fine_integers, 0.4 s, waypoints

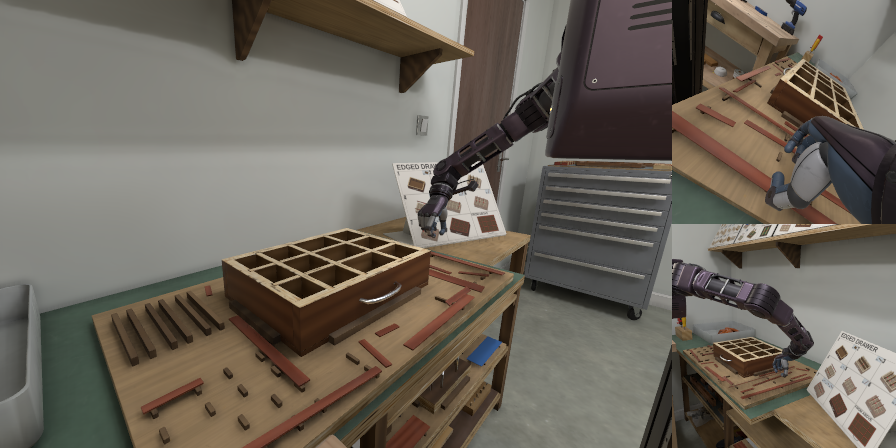R 355 -362 79, -16 5 -99, 22 98 1, 17, tips 14 18 91, 14 59 91, 5 37 63, -8 34 56, -18 33 50. Base. Camera 106 458 322, 57 -78 -25, -81 -59 0
35478,-36160,7880,-3264,-29545,-448,1703,1352,1838,9067,1408,5933,9135,504,3668,6257,-815,3389,5575,-1767,3337,5004,0,0,0

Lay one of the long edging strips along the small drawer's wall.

35267,-36882,4608,-3286,-29465,-322,1747,1354,1800,9076,1399,5993,9156,505,3690,6285,-817,3393,5608,-1763,3314,5058,-1,1,1
